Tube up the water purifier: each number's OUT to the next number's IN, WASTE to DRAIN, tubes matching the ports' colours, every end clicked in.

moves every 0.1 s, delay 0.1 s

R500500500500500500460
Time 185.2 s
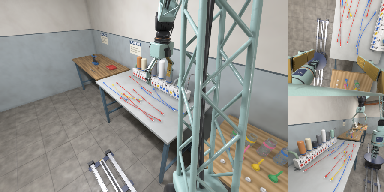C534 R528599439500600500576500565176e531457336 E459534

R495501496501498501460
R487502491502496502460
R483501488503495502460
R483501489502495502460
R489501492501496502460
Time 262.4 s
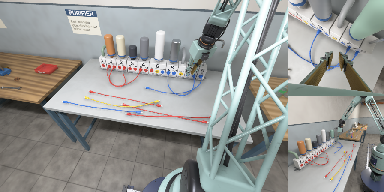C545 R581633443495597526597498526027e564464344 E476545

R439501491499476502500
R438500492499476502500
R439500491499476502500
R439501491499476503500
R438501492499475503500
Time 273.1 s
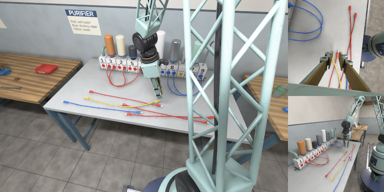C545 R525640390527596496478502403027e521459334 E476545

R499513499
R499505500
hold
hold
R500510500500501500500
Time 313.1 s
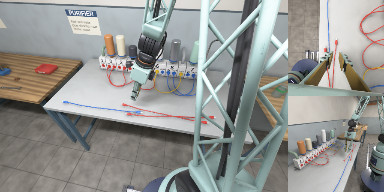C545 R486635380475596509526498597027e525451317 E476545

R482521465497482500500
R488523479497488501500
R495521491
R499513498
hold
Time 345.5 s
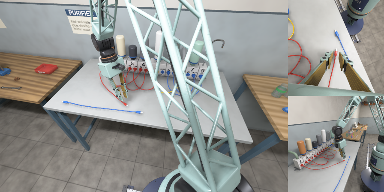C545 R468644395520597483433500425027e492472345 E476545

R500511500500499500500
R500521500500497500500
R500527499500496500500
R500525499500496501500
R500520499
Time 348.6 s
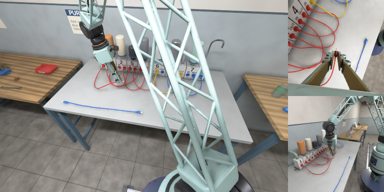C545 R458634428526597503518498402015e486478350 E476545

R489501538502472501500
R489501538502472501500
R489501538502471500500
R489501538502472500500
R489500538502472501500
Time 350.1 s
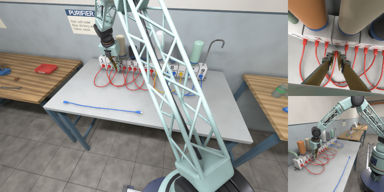C545 R446648481506597525598499480015e486500374 E476545

hold
hold
hold
R500500503499500501500
R501500507
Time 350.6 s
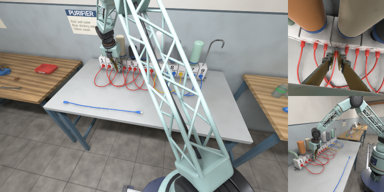C545 R447649483506596526598500480015e486500375 E476545

R502500509
R501500509
R501500510
R502500511
R502500512503500500500
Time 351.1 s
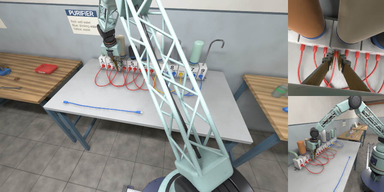C545 R447649487505597524598500479015e487503378 E476545

R502500513504499499500
R502500514505499499500
R502500513
R502500513
hold
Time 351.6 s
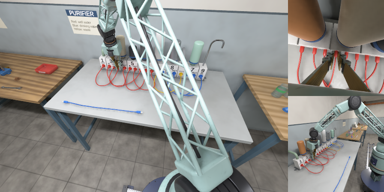C545 R448649489506597525598499480015e487504379 E476545

R501500509504500500500
R500500505502500501500
R500500502
R500500500501500500500
hold
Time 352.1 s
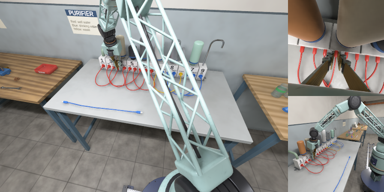C545 R448649488504597525598501480015e487503378 E476545

R501500500
R501500500500500500500
hold
hold
R500500500500500500512
hold
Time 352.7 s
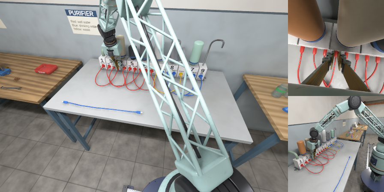C545 R448649488505597525598500480015e487503378 E476545

hold
hold
hold
hold
R500498499
R500489496
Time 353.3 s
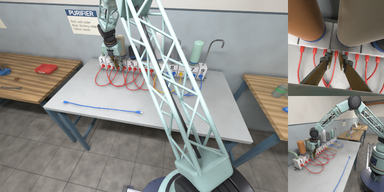C545 R448649488505597525598500480027e487503378 E476545

R499478492500501500500
R502470482500504500500
R506470471499507500500
R511476460499512500500
R516485453499517499500
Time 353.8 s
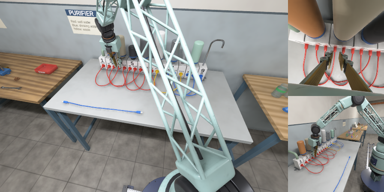C545 R449636479506597525596501473027e490490366 E476545

R520492447499521499500
R522496445498522499500
R523499444498523499500
R523501444497523499500
R524501443497523499500
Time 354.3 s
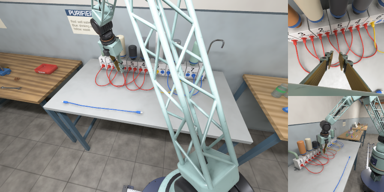C545 R460633450515596523579503438027e493475350 E476545

R524501444497523499500
R523500444497523499500
R523500444497524499500
R524501443497524499500
R524501443497524499500
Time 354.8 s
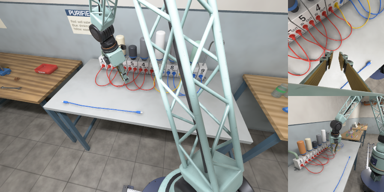C545 R472633419521597515546503411027e498465336 E476545

R524500444497523499500
R524501444497523499500
R524503445497523499500
R522507448497522499500
R519515455496519499500
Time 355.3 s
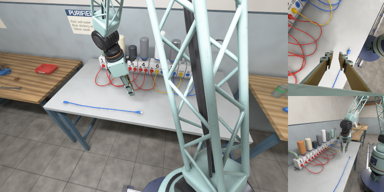C545 R485634389525597505506503400027e503458324 E476545

R516522463497516499500
R510524478497510499500
R504521491
R501512499498501500500
R500504500
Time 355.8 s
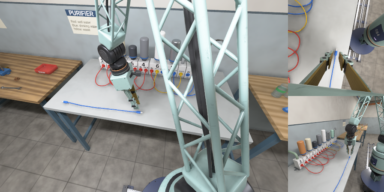C545 R490644376526597497487501401027e501461328 E476545

hold
hold
R500510500
R500521500500501500500
R500527501
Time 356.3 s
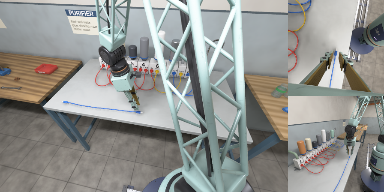C545 R490647376526597497487500401027e499463332 E476545

R500525500
R500520500
R500513500
R500506500
hold
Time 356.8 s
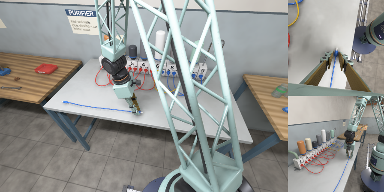C545 R490658376526597496486500401027e494468339 E476545

hold
R500501500500501500490
R500501500500501500490
R500501500500500500490
R501501500500500500482
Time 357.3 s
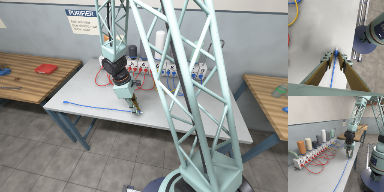C545 R490658376525597496485500401017e494468339 E476545

hold
hold
hold
hold
R500489500
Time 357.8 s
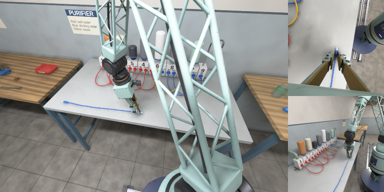C545 R490658376525597496485500401015e494468339 E476545

R501477500
R504464502500498500500
R508459506500496500500
R519461514499492500500
R530469522500487499500
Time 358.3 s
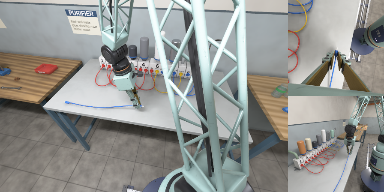C545 R494640379524597498493500400015e506458327 E476545

R540480529500483498500
R545489531501480498500
R548496534501479498500
R549498534502478498500
R549500535502478498500
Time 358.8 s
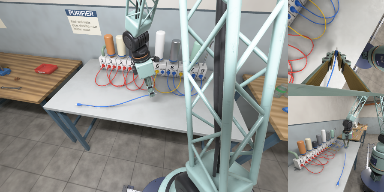C545 R518634396523597506528499404015e521455327 E476545

R549500534502478498500
R550500535502478497500
R549500534502478497500
R548500534502478498500
R548500533502479498500
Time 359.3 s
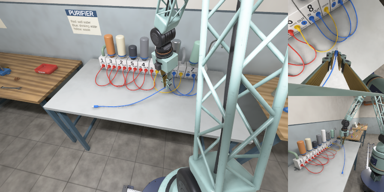C545 R545635413518597515565500424015e536456332 E476545

R545499532502481498500
R542500530502482498500
R539500528502483498500
R538500527502484499500
R537500526502485499500
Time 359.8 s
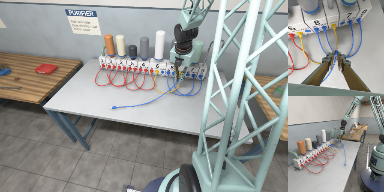C545 R567635429512597521586500449015e550459338 E476545

R538502527502484499500
R538504528501484499500
R536507528501485499500
R532513528502487499500
R525520525502491498500
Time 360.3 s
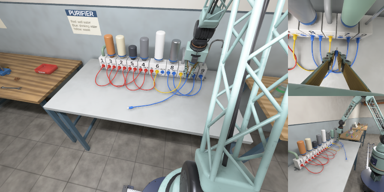C545 R586638443505597524597501476015e564466348 E476545

R515526520
R507527516501499499500
R503520515
R501512511
R500505505
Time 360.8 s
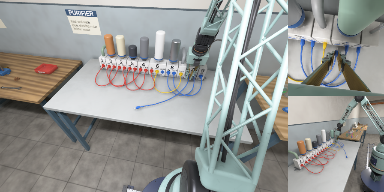C545 R590649452505597525598500480015e568475360 E476545

hold
hold
hold
R501499504
R502499508
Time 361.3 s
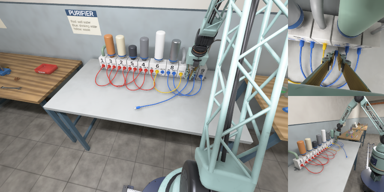C545 R591649453505597526598500480015e568475360 E476545

R502500509499500500500
R502500509
R502500509501500499500
R502500511
R503500513503500499500
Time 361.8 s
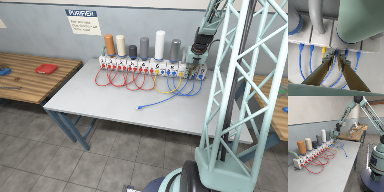C545 R591649457505597524598500480015e569477362 E476545

R503500515504500499500
R504500516505500499500
R504500518506500499500
R504500518
hold
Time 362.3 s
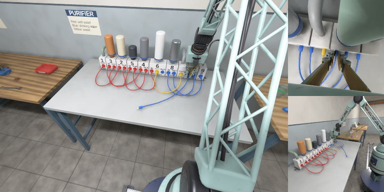C545 R592649459505597525598500480015e569478363 E476545

R502499510503500499500
R501499506502500500500
R501500502502500500500
R500500500501500500500
R500500499
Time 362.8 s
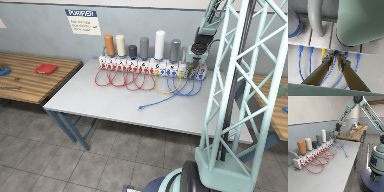C545 R592649458505597525598500480015e569477363 E476545

hold
hold
R500500499500500500512
hold
hold
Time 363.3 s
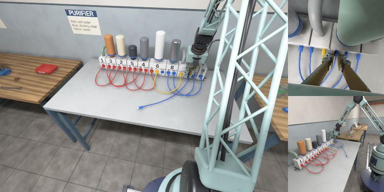C545 R592649458505597525598500480015e569477362 E476545

hold
hold
hold
R499494498
R499483495
R495473489500498500500
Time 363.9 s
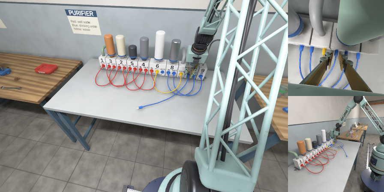C545 R591646457505597525598500480027e568475360 E476545

R488468482499493500500
R477472475499485500500
R468480470500478500500
R462490468499474501500
R459495468499472501500
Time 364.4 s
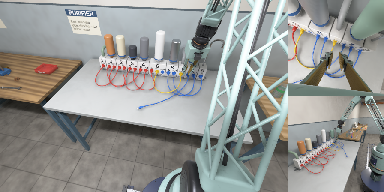C545 R578633443498596526599499510027e562464344 E476545

R458500469499471501500
R458500469498471501500
R459501469498471502500
R458500469498471502500
R459501469499471502500
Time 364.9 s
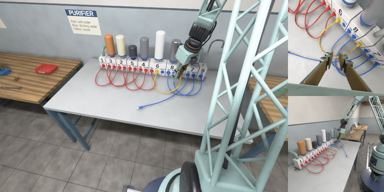C545 R556633427486597522580498559027e555459336 E476545

R458500470499471502500
R459500470498471502500
R457501470498471501500
R458501470498471501500
R458500469498471502500
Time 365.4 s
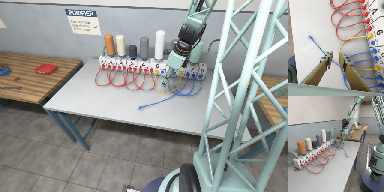C545 R533633410478597511539498592027e548456331 E476545

R458500470498471502500
R457501470499471502500
R457502470499471502500
R457504469498471502500
R460510472498473502500
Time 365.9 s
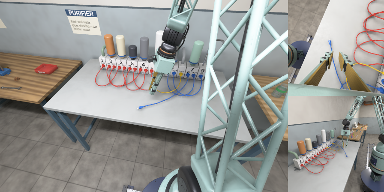C545 R510634394476597498486499599027e537455329 E476545

R465519475498476502500
R474524482498482502500
R487523491499491502500
R497517497
R500508500
